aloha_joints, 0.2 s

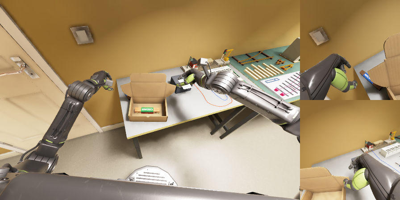R joints 60 52 -67 112 42 -48 97, 547 -110 209, 18 68 -71, 97 -25 0, 21, tips 15 22 124, 15 72 126, 7 43 74, -10 40 66, -21 39 59. L joints 14 35 -11 120 15 -67 45, 535 260 174, 42 -17 -89, -89 -25 -38, 29, tips 15 -17 124, 15 -77 125, 6 -44 74, -10 -40 66, -22 -39 59. Torso joints 457. Base. Head 5 52. Camera 98 6 618, 61 5 -79, 8 -100 0
[0.249, 0.604, -0.186, 2.099, 0.258, -1.167, 0.789, 0.30, 0.015, -0.017, 0.124, 0.015, -0.077, 0.125, 0.006, -0.044, 0.074, -0.010, -0.040, 0.066, -0.022, -0.039, 0.059, 1.054, 0.904, -1.174, 1.956, 0.733, -0.834, 1.695, 0.22, 0.015, 0.022, 0.124, 0.015, 0.072, 0.126, 0.007, 0.043, 0.074, -0.010, 0.040, 0.066, -0.021, 0.039, 0.059, 0.457, 0.000, 0.000, 0.000, 0.082, 0.911]

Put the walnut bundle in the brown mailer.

[0.300, 0.650, -0.256, 2.021, 0.335, -1.093, 0.665, 0.30, 0.015, -0.016, 0.125, 0.015, -0.078, 0.125, 0.006, -0.044, 0.074, -0.010, -0.040, 0.066, -0.021, -0.039, 0.060, 1.033, 0.900, -1.171, 1.943, 0.706, -0.812, 1.707, 0.22, 0.015, 0.022, 0.124, 0.015, 0.072, 0.126, 0.007, 0.043, 0.074, -0.010, 0.040, 0.065, -0.021, 0.039, 0.059, 0.457, 0.000, 0.000, 0.000, 0.082, 0.911]
